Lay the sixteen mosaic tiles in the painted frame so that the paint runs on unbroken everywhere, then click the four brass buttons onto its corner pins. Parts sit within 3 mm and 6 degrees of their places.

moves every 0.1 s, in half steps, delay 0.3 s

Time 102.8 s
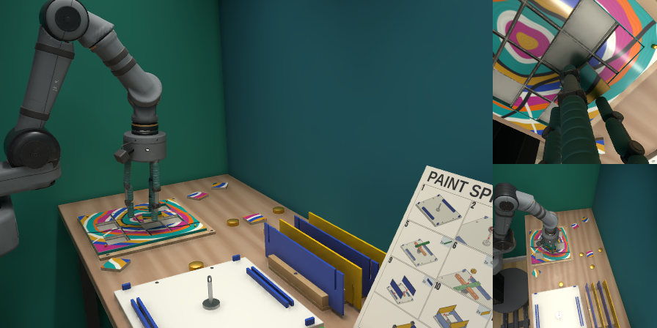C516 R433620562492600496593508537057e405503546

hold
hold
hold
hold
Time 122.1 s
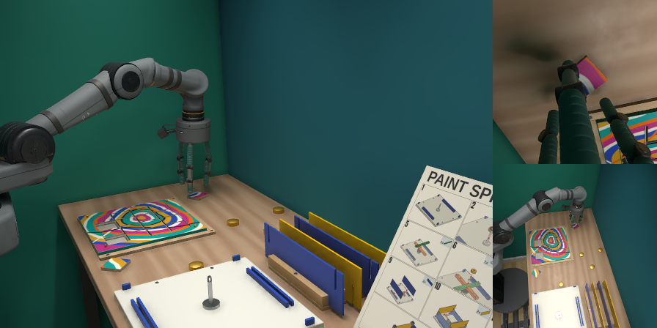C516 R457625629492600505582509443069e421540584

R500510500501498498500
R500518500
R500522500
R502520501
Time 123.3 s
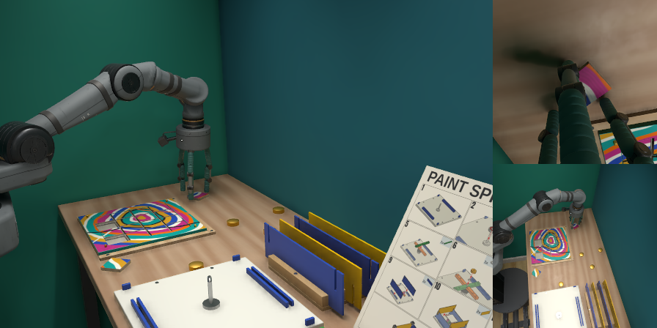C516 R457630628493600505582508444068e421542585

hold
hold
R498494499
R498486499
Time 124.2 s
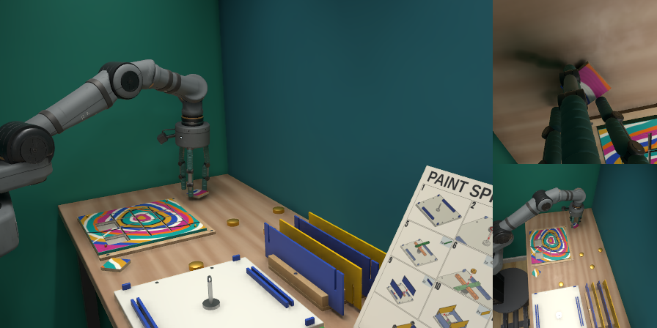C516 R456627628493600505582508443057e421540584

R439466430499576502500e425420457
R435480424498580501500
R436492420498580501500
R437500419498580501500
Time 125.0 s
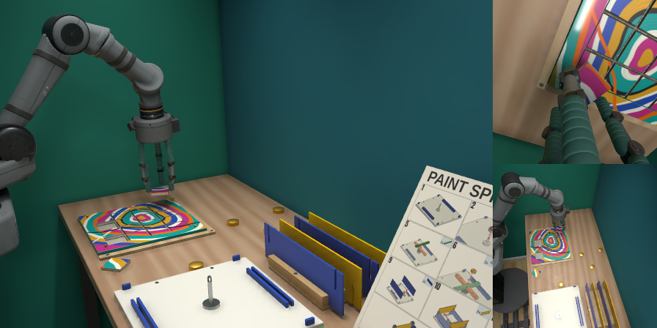C516 R433617601502600510492510401057e391507565

R438516415497578503500
R446518423497570503500
R454520436496558501500
R468520459496538501500e478504496
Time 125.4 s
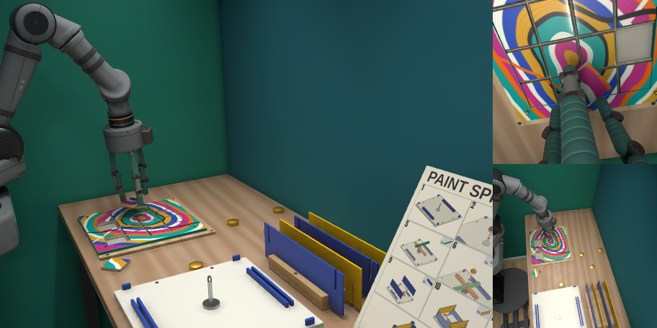C516 R421618585506599508442510419057e380503558

R483520480498518501500e495508503
R494514492498506501500e503506505
hold
R501500498
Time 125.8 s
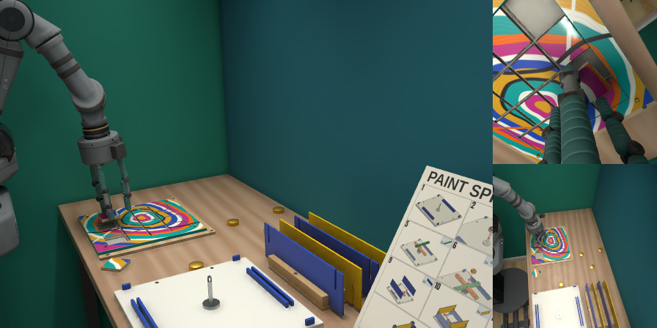C516 R411622571509600505413510451057e372501554

hold
hold
R500506500499500502500
R500512500
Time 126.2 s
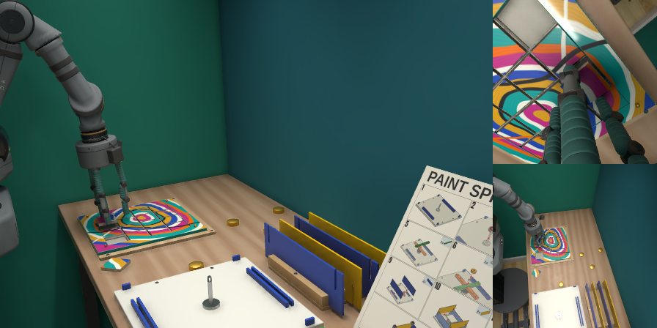C516 R410624570508600504412509454057e372502555

R502514501
R500512500e501510504
R500508500
R498504499
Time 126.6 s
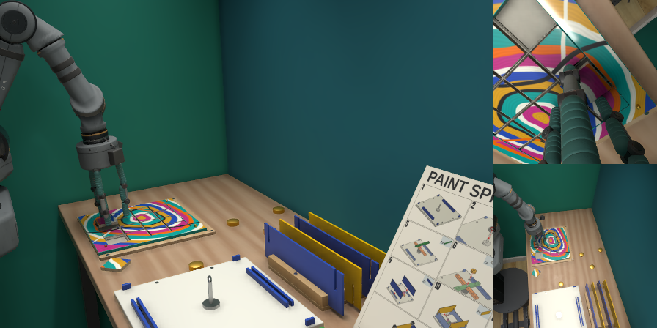C516 R410625570507600503412508454057e373503555

R502502501
R500502500500500500511
hold
hold
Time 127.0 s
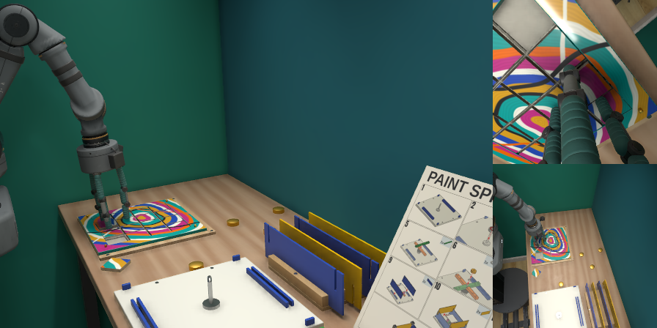C516 R410627570507600504412508454057e374504556

hold
hold
hold
R500494500
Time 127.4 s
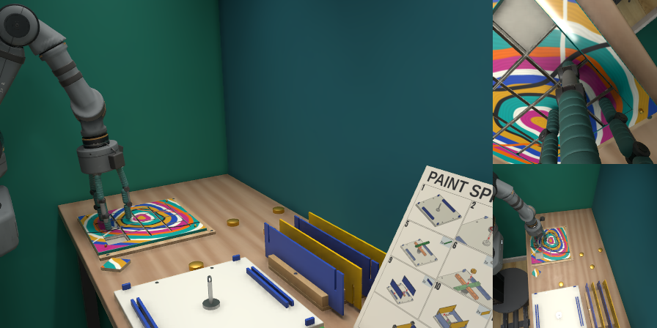C516 R410627570507600504412508454068e374504556

R500486500
R504478495500496500500
R506474485500492500500
R513470464500484500500
R520470441500474500500
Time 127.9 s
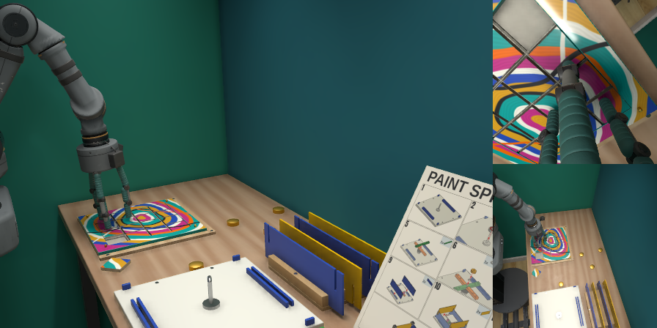C516 R410625570507600504412508453068e372503555

R526480420500464500500e500496465
R532492407500456500500e519504464
R532498401500454500500e532504462
R534504400500454500500e541506460
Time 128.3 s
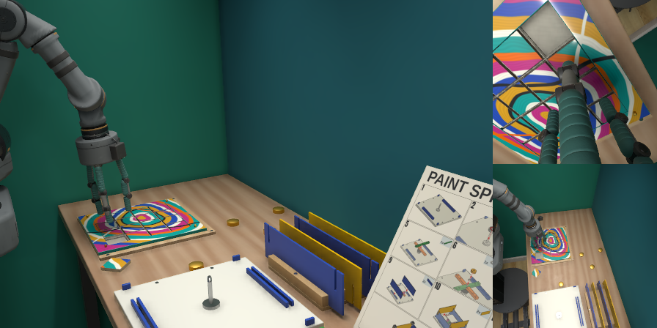C516 R412619563507600505418509443068e370500550

R532508399500452500500
R530512400501454498500
R526516412499460498500
R522518427498466499500
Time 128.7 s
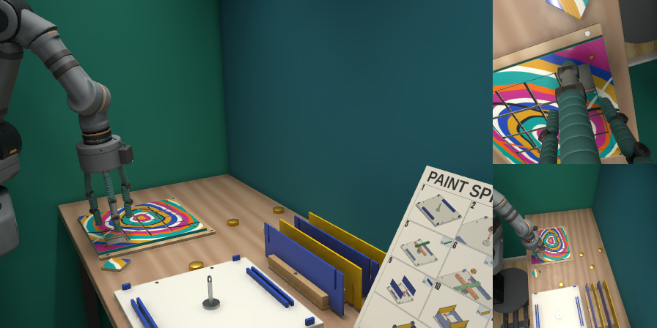C516 R420619539505600509445510417068e379502539

R514520454498478499500
R505518476498488499500
R500510492
R501504498
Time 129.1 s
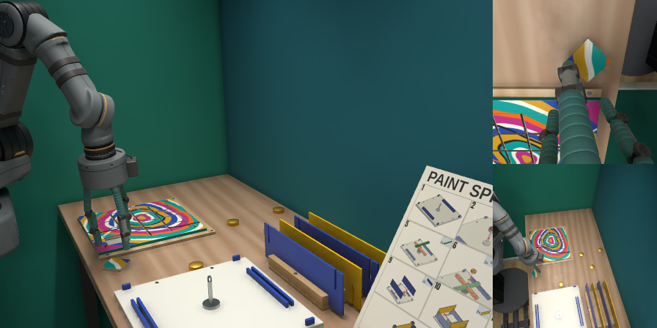C516 R425622521502599511470511405068e389505530

hold
hold
R500510500501502498500
R500520500
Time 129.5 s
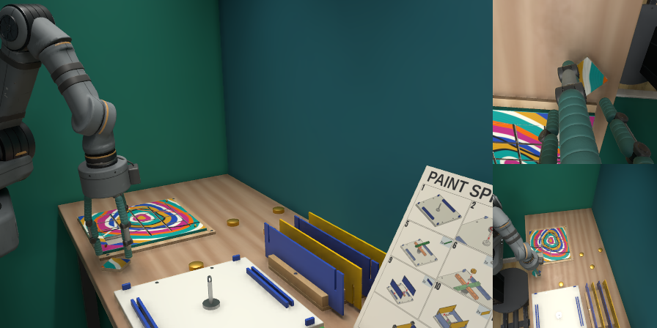C516 R425624519502599510473511404068e390505529

R500522500502502501500
R500518500
R500514500
R500508500
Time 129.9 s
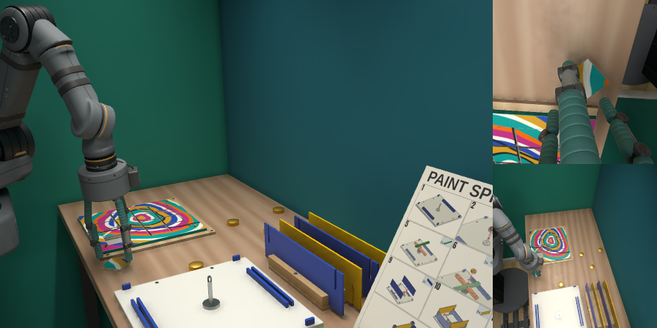C516 R425627519503599511473511404068e391506528

hold
hold
R500500500500500500487
hold
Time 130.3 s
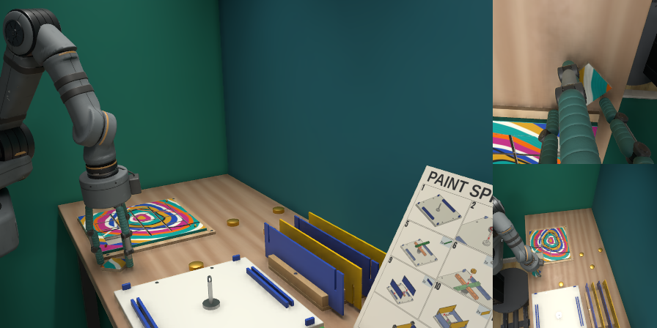C516 R425630519503599511472512405068e394508527

hold
hold
hold
hold
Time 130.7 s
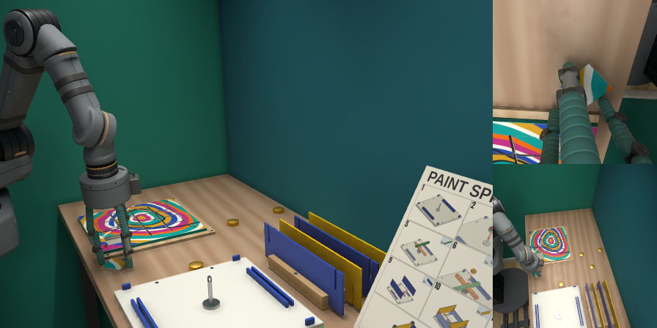C516 R425630519503599511472512405058e394508527

R500494500
R500486500
R499478502500504500500
R500474506500512500500
R500468513500530500500
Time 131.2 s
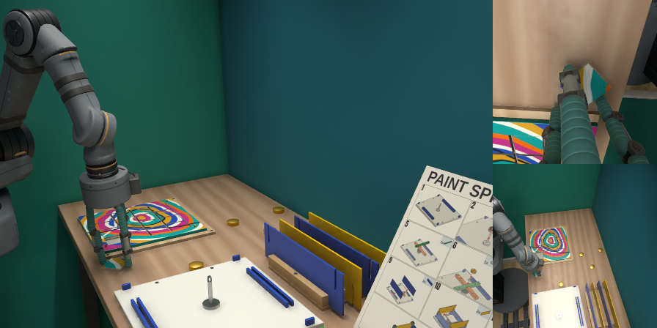C516 R426629519503599511472512405057e393507527

R503466520500550500500
R501476525500566500500
R500490527500576500500
R500496527500580500500
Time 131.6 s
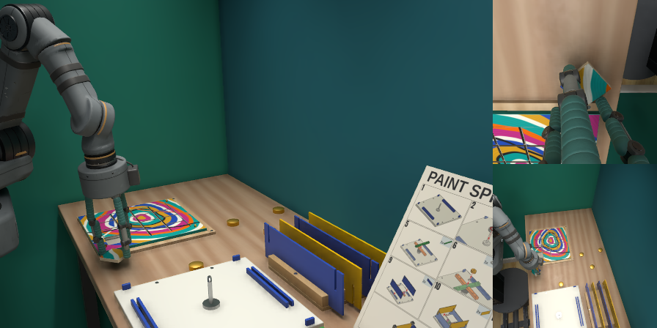C516 R426623521505599510457511411057e387504531

R499498525502582501500
R497498524502582501500
R495500525500582500500
R495502525500582500500
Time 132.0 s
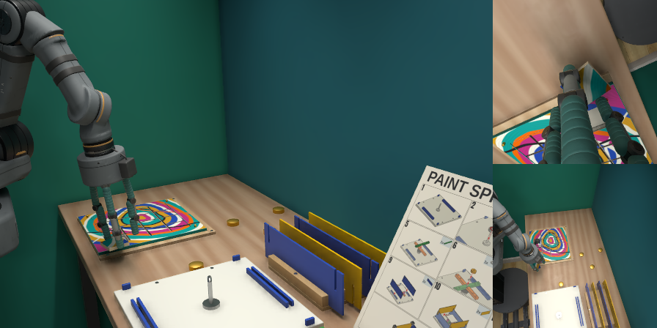C516 R426620527510599506415511449057e382502536

R493502525500582500500
R491504524500582500500
R489506524500582500500
R486506525500582500500
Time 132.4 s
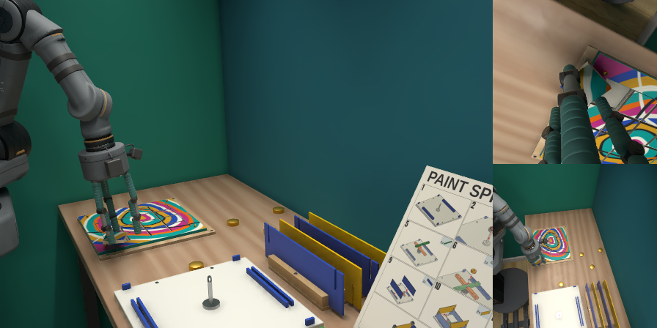C516 R425620532511599499401511507057e379501541

R484506526500582500500
R485506523500572500500
R488508519501558498500
R492508514501538498500
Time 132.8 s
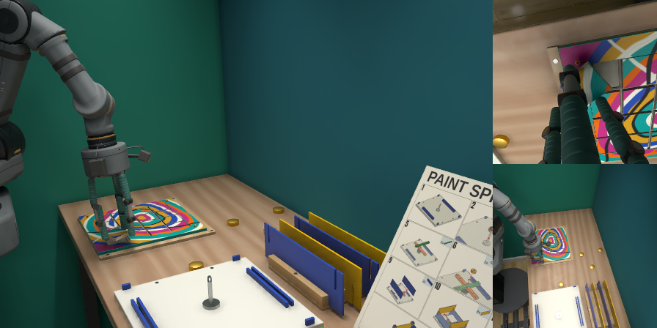C516 R423621537509599493419512557057e379502544

R496508507502520501500
R499504502502508501500
hold
hold
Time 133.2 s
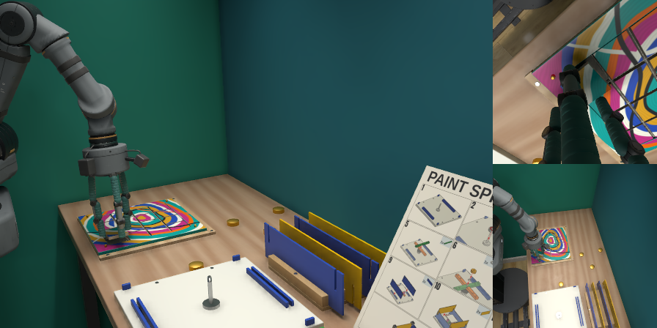C516 R420623541506599489452512587057e379503547

hold
hold
R500506500500502500500
R500512500
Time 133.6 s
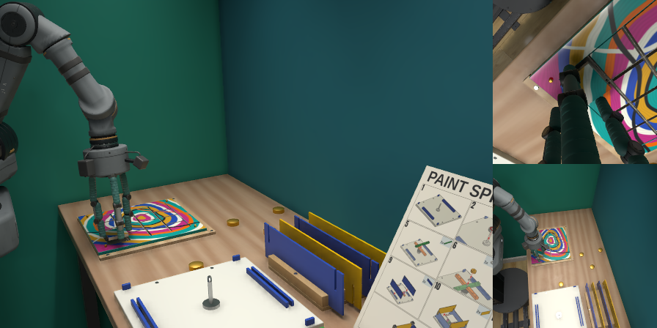C516 R420624541505599490454512588057e380503547

R500512500
R500510500
R500508500
R500506500
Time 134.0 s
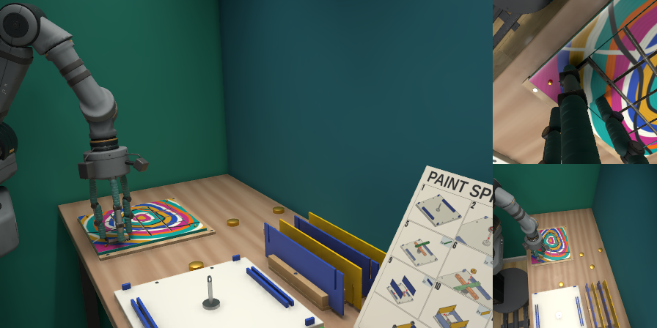C516 R420626541505599490455512588057e381504547

hold
R500500500500500500511
hold
hold
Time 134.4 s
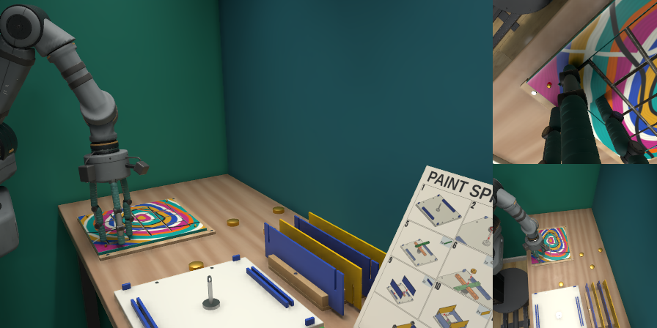C516 R420627541505599490455512588057e382505547

hold
hold
hold
R500494500
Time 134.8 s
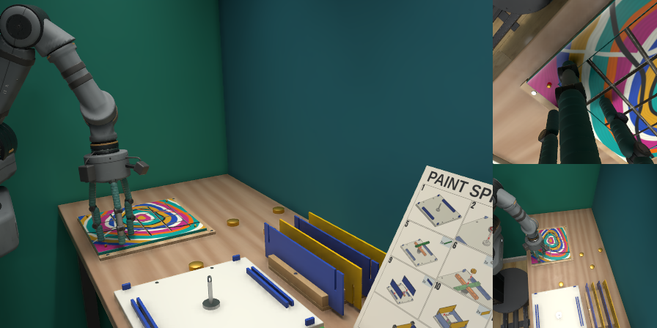C516 R420627541505599490455512588068e382505547

R500486500
R506480495499498502500
R515476490499492502478
R538472476501478504500
R560472459503464505500
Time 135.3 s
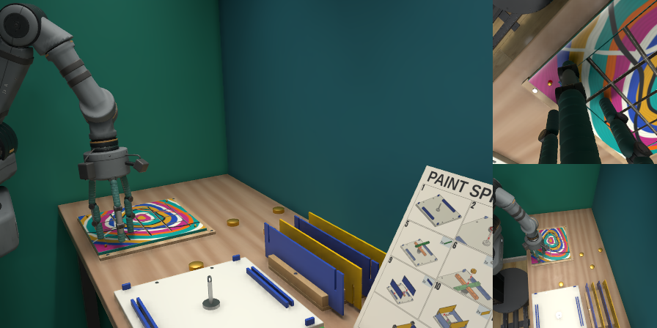C516 R420624541505599490454512588068e381504547

R582480447502452507500
R593492440502444507500
R598502437504442507500
R598506435505440506500e586530455
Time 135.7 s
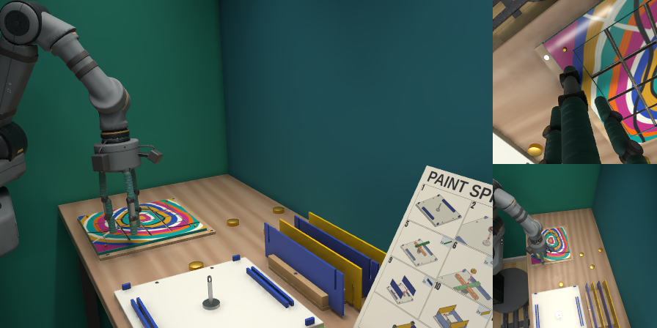C516 R430619535504600491437509577050e384503544

R596510437505440504500
R591512439506442502500
R582518447506448502500
R568520455504458501500
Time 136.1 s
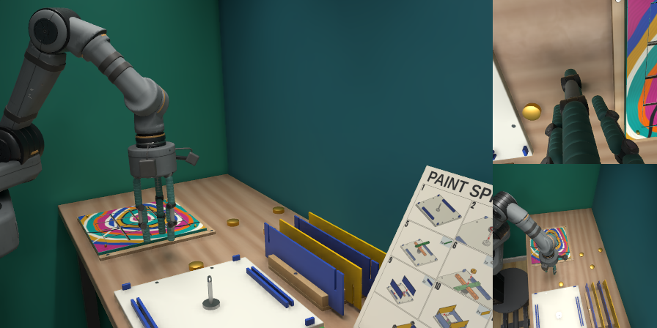C516 R454619519500600496408502538046e408510532

R541520473502472499500
R520520487501484498500
R507512496
hold
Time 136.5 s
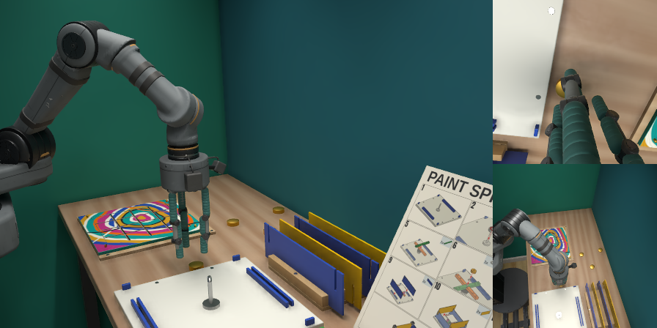C516 R468624509499600499400499508046e422516523

hold
hold
R499510502
R499520502
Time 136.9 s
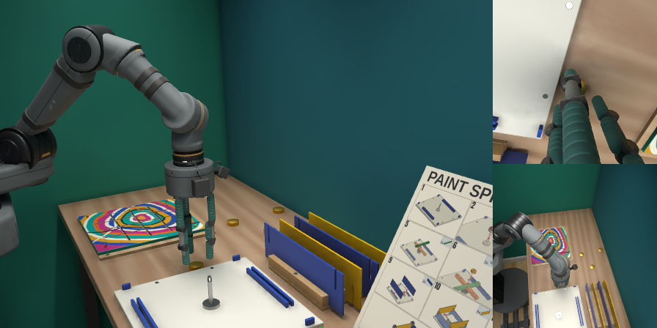C516 R469625509499600499400499505046e423517523

R500524500
R500520500
R500512500501500498500
R500508500
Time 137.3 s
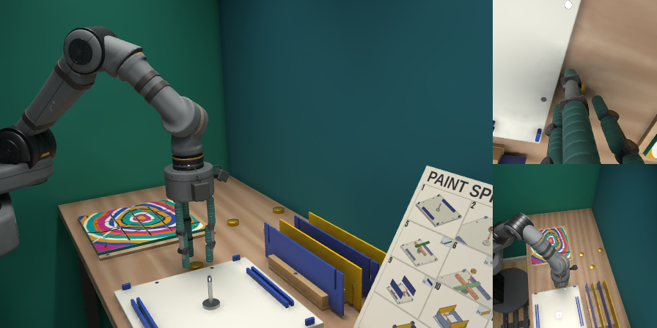C516 R469629509499600499400499505046e425519523

hold
hold
hold
R500500500500500500475
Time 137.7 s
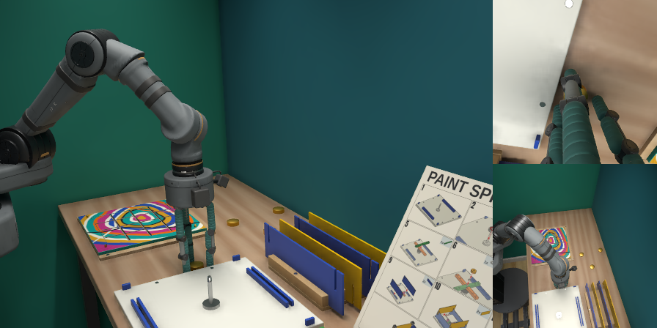C516 R469631509500600499400500505046e425519522

hold
hold
hold
hold
hold
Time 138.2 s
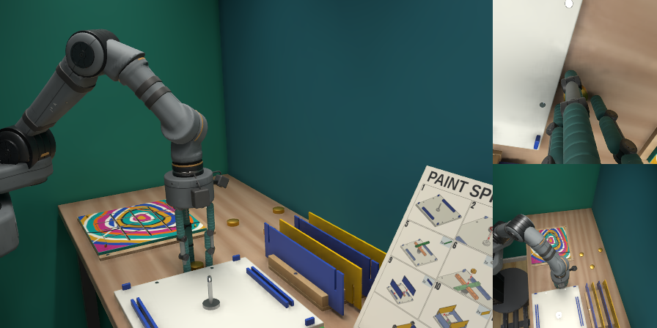C516 R469631509500600499400500505039e425519522

hold
hold
hold
hold
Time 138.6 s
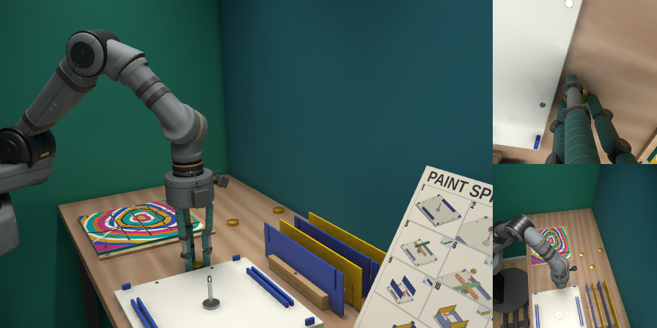C516 R469631509500600499400500505031e425519522

R500492500
R498486499
R493478502
R483474508
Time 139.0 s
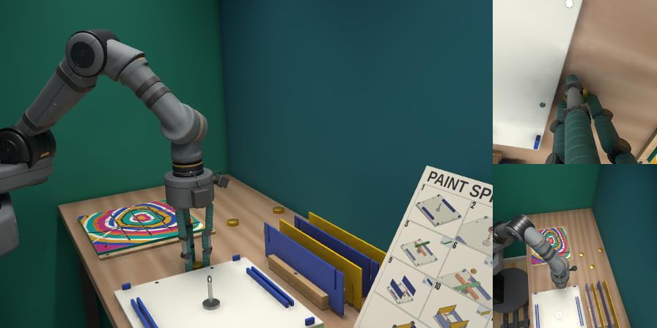C516 R469631509500600499400500505030e425519522

R459466519
R435460529
R413462539
R396470546
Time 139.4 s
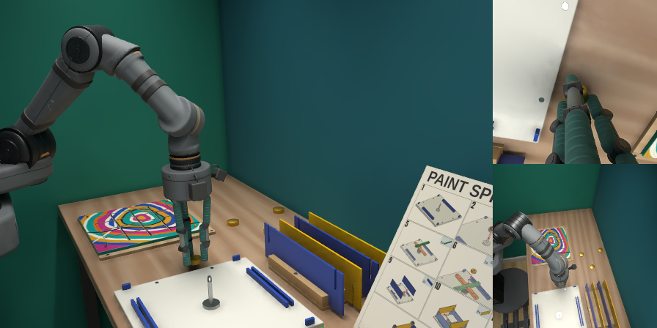C516 R466626510500600499400500505030e419514525

R392484549
R392496549
R392506547
R395510546
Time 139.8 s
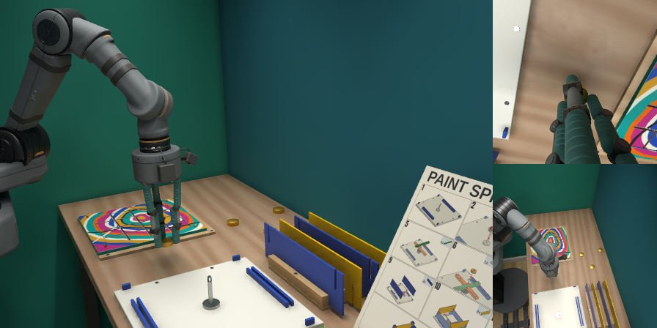C516 R447618519502600499400502505030e400505533

R406514543
R423516535e448496520
R450520521e471504512
R474518511
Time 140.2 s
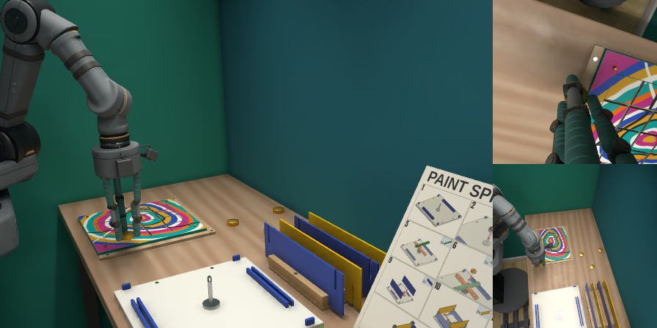C516 R426619528501600499400501505030e386502538

R491512503
hold
R500500500
hold
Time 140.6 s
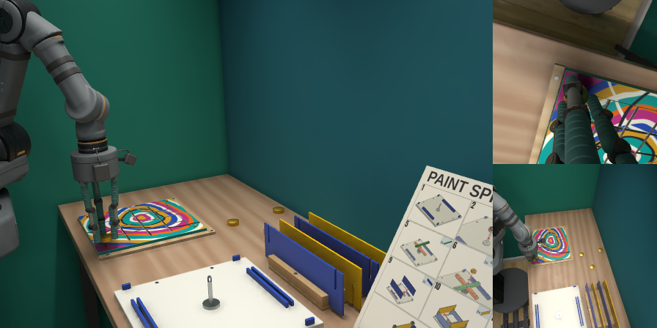C516 R414623534500600499400501505030e379502541

hold
R500506500
R500510500e501508496
R502510501e502510499
R500508500e504506499
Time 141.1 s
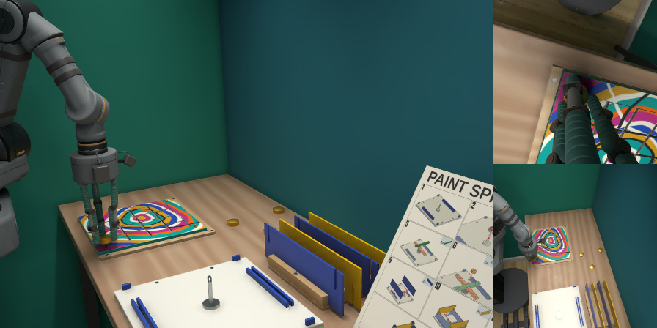C516 R414623534500600499400500505030e380502541

R500508500e498506499
R500506500e498504499
R500504500e504502499
hold
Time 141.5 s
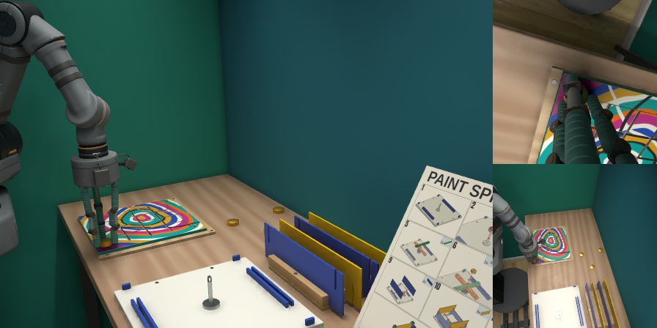C516 R414626534500600500400500505030e381503540

R500502500
hold
hold
hold
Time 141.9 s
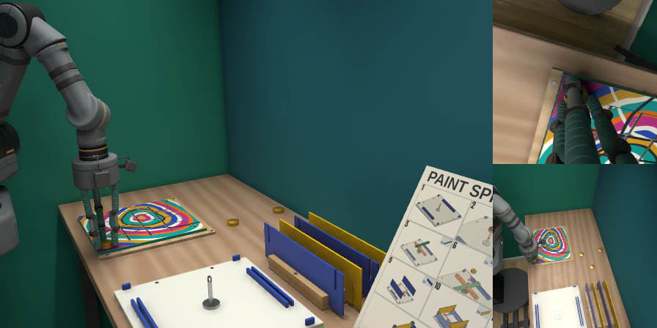C516 R414627534500600499400500505030e381504540

R500502500
R500506500
R500512500
R500516500e505512497
R500522500
R500526500
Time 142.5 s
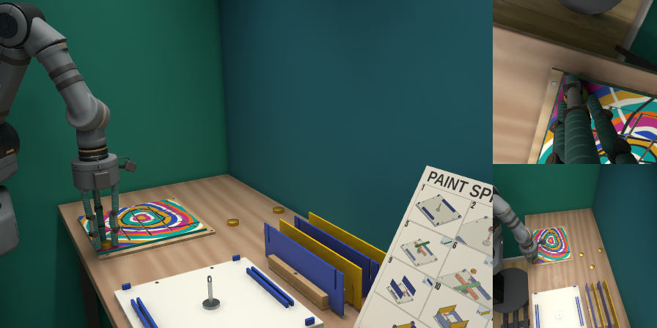C516 R414627534500600500400500505030e381504540

R500526500
R500526500
R502500501
hold
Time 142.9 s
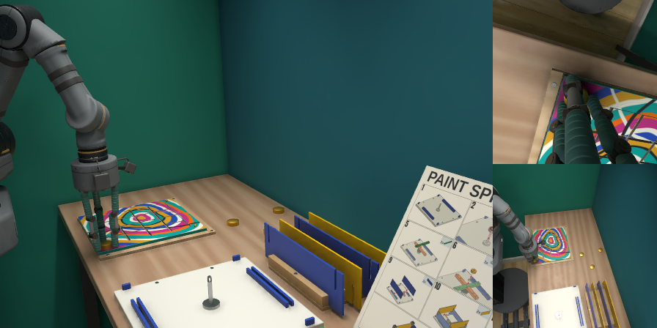C516 R414628534501600500400501505031e381505540

hold
hold
hold
hold
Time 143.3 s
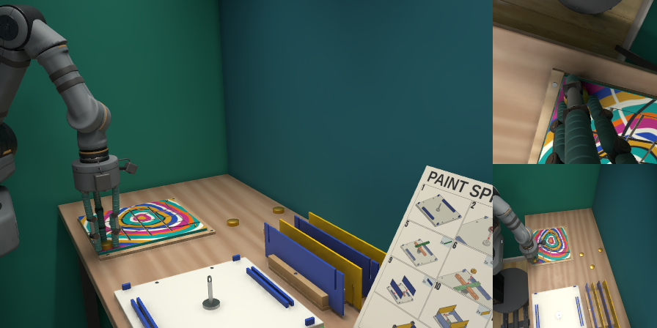C516 R414628534500600500400500505030e381505540

R498498499
R498496499
R498494499
hold
hold
